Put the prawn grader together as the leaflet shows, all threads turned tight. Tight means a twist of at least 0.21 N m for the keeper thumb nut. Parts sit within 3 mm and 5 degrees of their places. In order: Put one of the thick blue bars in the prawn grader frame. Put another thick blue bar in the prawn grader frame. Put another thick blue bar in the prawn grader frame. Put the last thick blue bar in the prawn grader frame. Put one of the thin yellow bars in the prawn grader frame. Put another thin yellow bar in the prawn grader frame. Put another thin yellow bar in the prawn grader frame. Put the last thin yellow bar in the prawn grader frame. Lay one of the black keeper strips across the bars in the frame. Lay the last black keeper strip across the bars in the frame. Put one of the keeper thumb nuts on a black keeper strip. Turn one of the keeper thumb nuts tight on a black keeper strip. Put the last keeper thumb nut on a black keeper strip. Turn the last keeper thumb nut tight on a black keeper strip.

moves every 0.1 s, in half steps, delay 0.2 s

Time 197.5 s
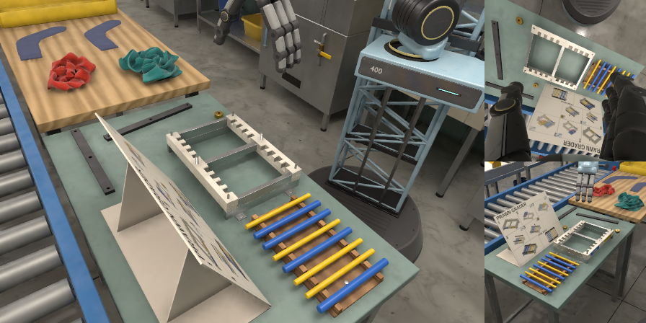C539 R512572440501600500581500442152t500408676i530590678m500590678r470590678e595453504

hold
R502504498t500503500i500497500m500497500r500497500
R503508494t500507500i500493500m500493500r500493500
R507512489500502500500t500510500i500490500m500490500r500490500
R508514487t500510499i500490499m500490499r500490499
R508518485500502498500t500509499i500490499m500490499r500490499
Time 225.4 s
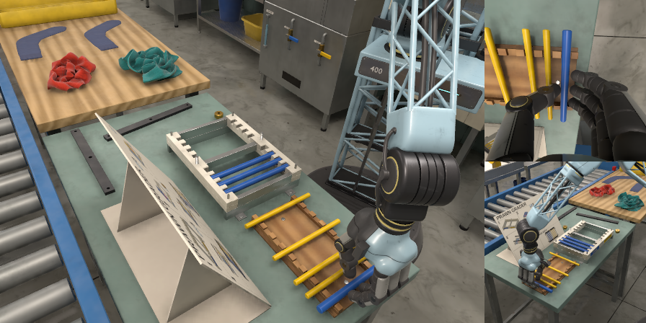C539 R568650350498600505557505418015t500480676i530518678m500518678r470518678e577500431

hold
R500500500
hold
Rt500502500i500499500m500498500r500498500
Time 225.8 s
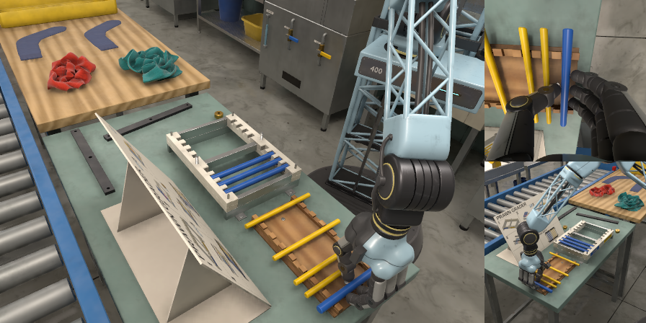C539 R568652351498600505557505418015t500480676i530518678m500518678r470518678e576502430

R500498500t500501500i500500501m500499500r500499500
Rt500510496i500495498m500494498r500494498
R500498500t500520491i500490496m500490496r500489496
Rt500523489i500488495m500488495r500487495
Rt500520490
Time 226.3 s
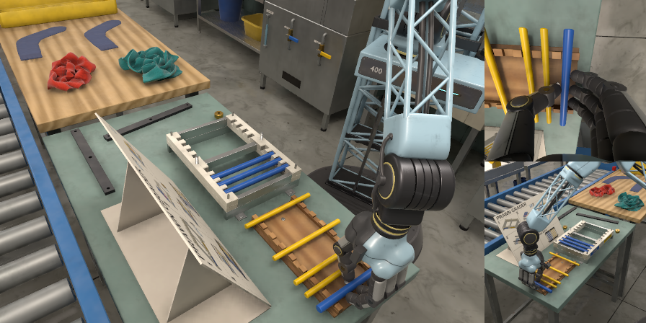C539 R568652351498600505557505418012t500482676i530517678m500517678r470517678e577502430

R500496500t500519491
R500484500
R500468500t500518492i500489496m500489496
R500448502
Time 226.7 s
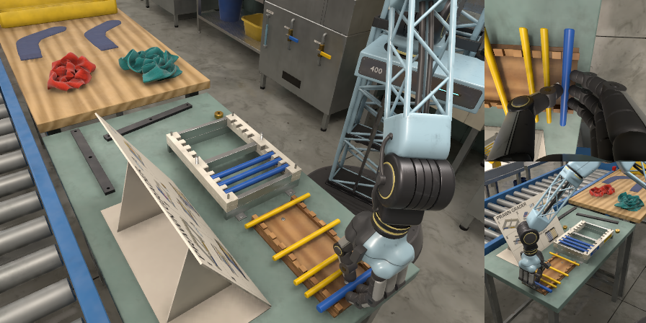C539 R568652351498600505557505418008t500484674i530516677m500516677r470516678e577502430

R499434504
R487428520
R471432540e491454554
R454456565e480458561
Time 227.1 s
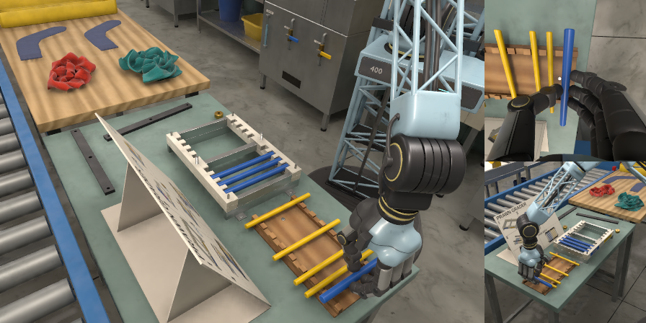C539 R568642351498600504557505418008t500484675i530516677m500516677r470515678e578496434

R442482580e475466558
R439500585e473474556
R439502587500500500500e473476556
R439500587t500517493i500490497r500489496
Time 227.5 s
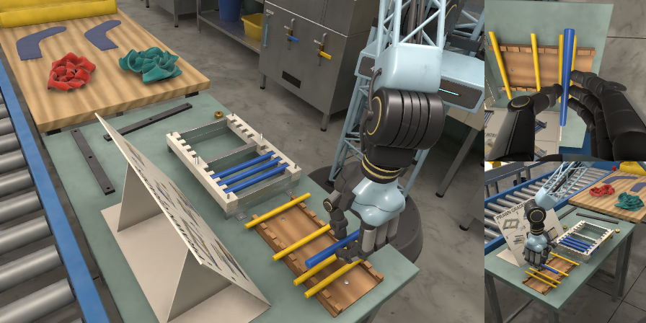C539 R559632363497600504557505418008t500484675i530516677m500516677r470515678e575487446

R437500587
R437500587
R439502587m500490497r500490496
R439500587t500516493i500491497m500491497
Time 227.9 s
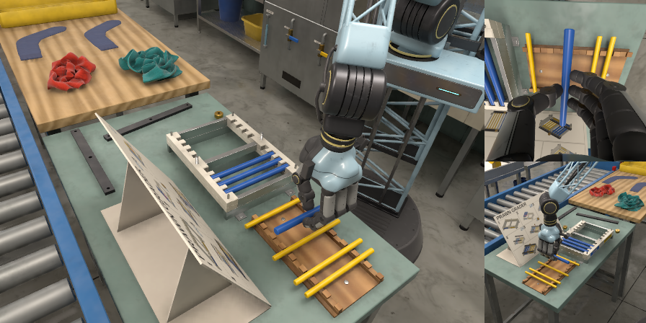C539 R546632382497600504557505418009t500484675i530516678m500516677r470515678e570482459

R439500587500500500500
R439500587t500515494i500492497
R439500587t500514494r500491497
R439500585m500492497
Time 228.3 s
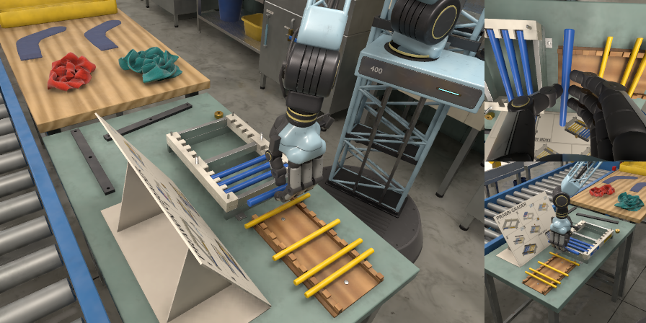C539 R533633401498600504557504418009t500484675i530516678m500516678r470515678e565478470

R439500585500500500500
R441502587
R442502582
R449506569t500513495r500492497
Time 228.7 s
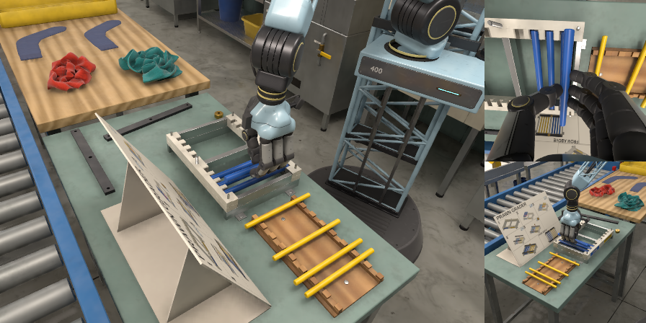C539 R519633419498600503557504418009t500484675i530516678m500516678r470515678e561477482

R459514556
R476526533i500493497
R492532513
R498522502
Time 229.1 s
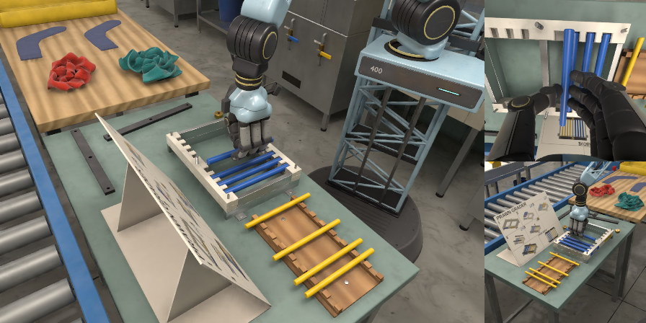C539 R509634435498600503557504418009t500483675i530516678m500516678r470515678e557477491

hold
hold
hold
R500504502500498500500
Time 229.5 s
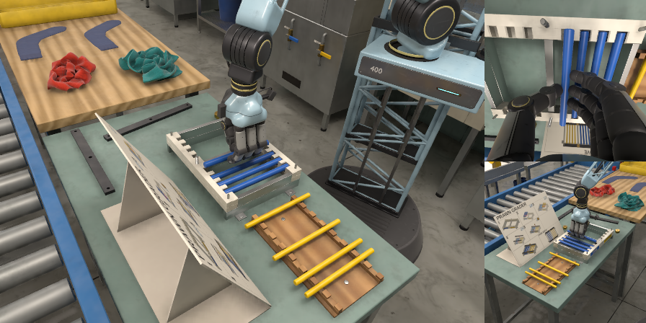C539 R507639436498600503557504418009t500483675i530516678m500516678r470515678e555479491

R501508504500496500500
R501512504e489508508
R500514500e489510506
R500516500e490510499
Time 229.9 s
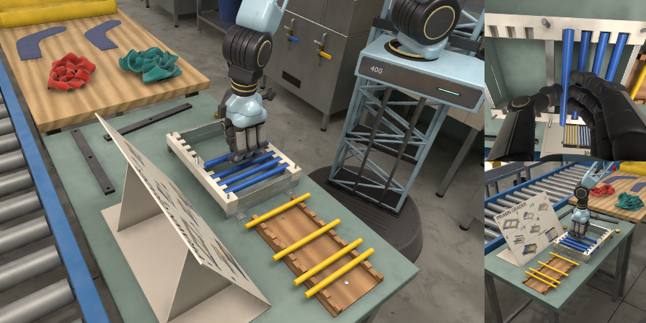C539 R507640437498600503558504419009t500483675i530516678m500516678r470515678e554480491

R502514500e493508495
R502508500e497504496
R500504500e500502498
Re500500498
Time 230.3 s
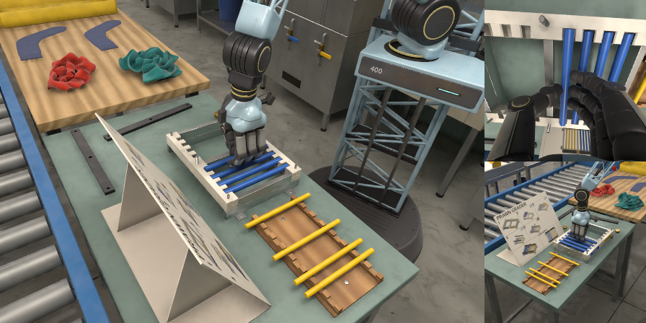C539 R507643437498600503559504419009t500483675i530516678m500516678r470515678e552482491

hold
Rt500512495i500494498m500493497
Rt500506498i500497499m500497499r500496499
Rt500499500i500501500m500501500r500501500
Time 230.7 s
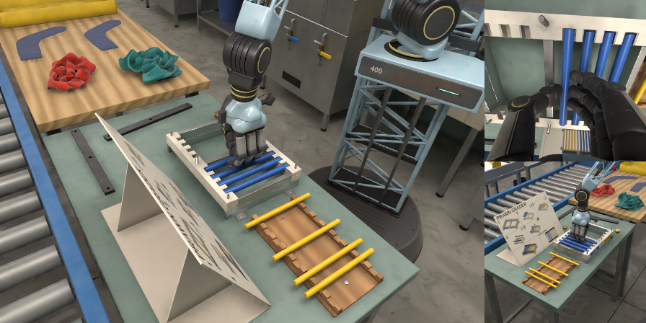C539 R507643437498600503559504419009t500483675i530516677m500515678r470515678e552482491

hold
Ri500501500m500501500
Rt500499500i500502500m500502500r500502500
hold
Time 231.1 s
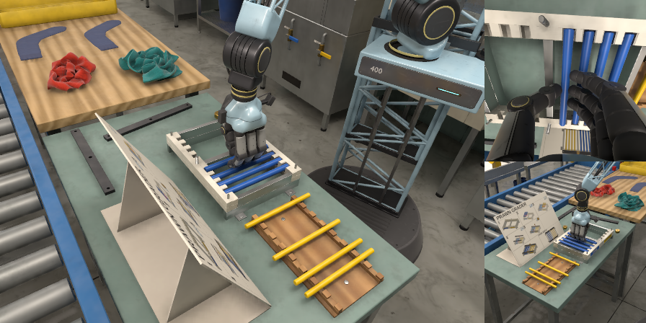C539 R507643437498600503559504419011t500482676i530516677m500516678r470516678e552482491

R502492498t500499500i500503500m500503500r500503500
R502474498t500498500
R512462482502500502500r500503501
R527460462504500503500r500501500
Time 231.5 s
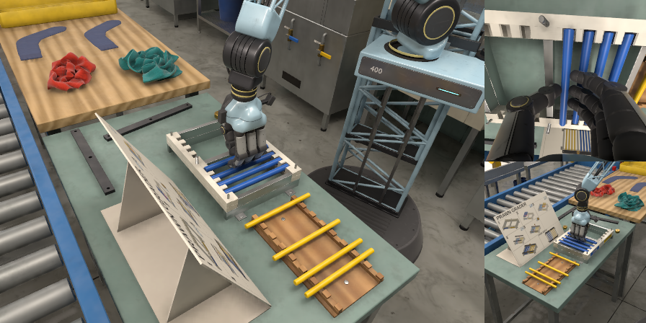C539 R507643437498600503558504419013t500481676i530517677m500517677r470517678e552482491

R544474436507500505500
R556488420509502507500t500499500i500500501m500500501
R561498413511502507500
R561500411511502507500
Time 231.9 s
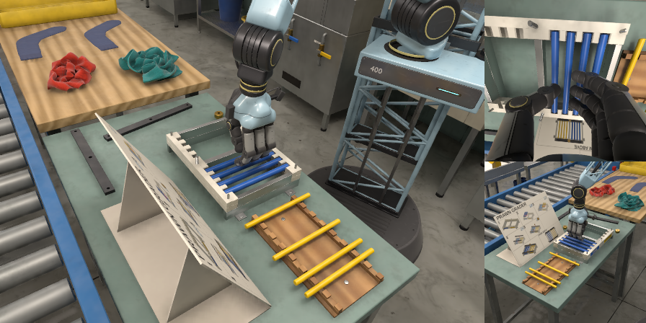C539 R513635429495600506558507419016t500480675i530519677m500519677r470519678e559477486

R559504415509502505500
R558508418504502503500
R549522431
R536540451
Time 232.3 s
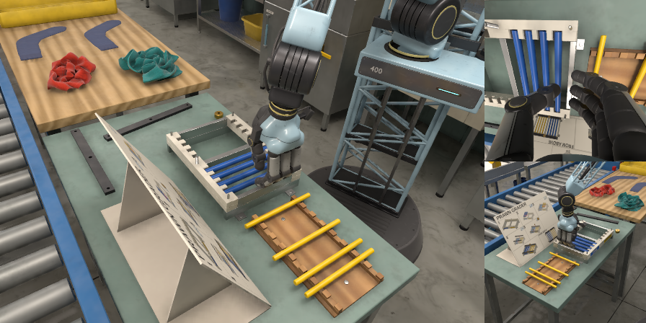C539 R525635411491599513556516419017t500479675i530519678m500519678r470519678e566479468

R519550473500500500500
R507546489
R504530497
hold
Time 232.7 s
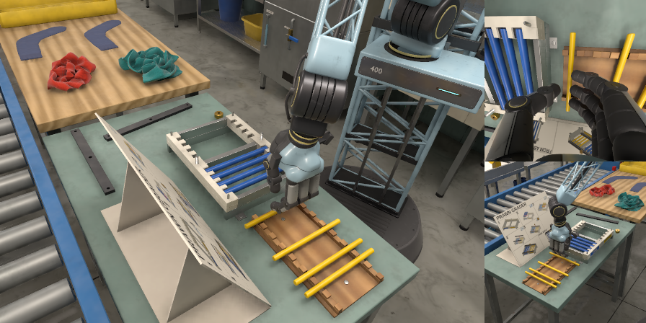C539 R533643400490598515556518419017t500479675i530519678m500519678r470519678e567484457

hold
hold
hold
R500516500t500501501i500498500m500498500r500499501
